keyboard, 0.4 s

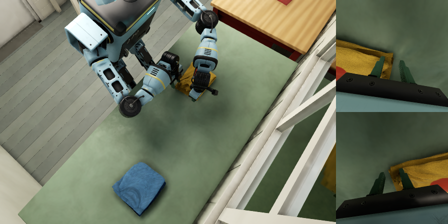R 11 1139 628, 13 99 -9, 61 -1 79, 40. L 125 1141 543, -4 100 4, -61 1 -79, 40. Base. Camera 1180, -3 93 37, 100 3 0

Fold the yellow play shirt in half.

R> d5 r23 w4 L> d3 r25 w5
